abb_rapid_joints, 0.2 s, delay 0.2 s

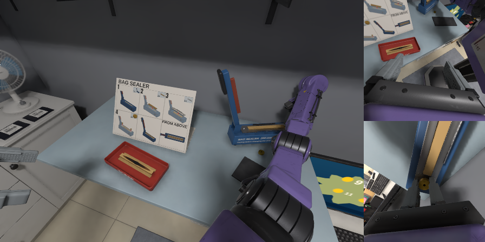R joints 9 70 -109 40 -45 140 149, 139 -849 940, -1 0 -100, 97 -23 -1, 24. L joints 116 48 82 98 129 83 -81, 450 47 1167, -22 -75 -62, -97 26 3, 94. Torso joints 722. Base. Camera 111 -60 1451, 54 -53 -65, -71 -71 0
T_ROB_R: MoveAbsJ [8.7,69.5,-108.6,39.6,-45.4,140.4,148.6], vmax, fine, tool0;
T_ROB_R: g_MoveTo 24.3;
T_ROB_L: MoveAbsJ [116.1,47.8,82.4,98.3,128.7,83.1,-81.5], vmax, fine, tool0;
T_ROB_L: g_MoveTo 94.0;
Set_torso [721.9];
Set_base [0.0,0.0,0.0];

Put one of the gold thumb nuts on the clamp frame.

T_ROB_R: MoveAbsJ [8.4,69.7,-108.8,39.4,-44.6,140.2,145.1], vmax, fine, tool0;
T_ROB_R: g_MoveTo 39.3;
Set_base [0.0,-0.1,0.0];
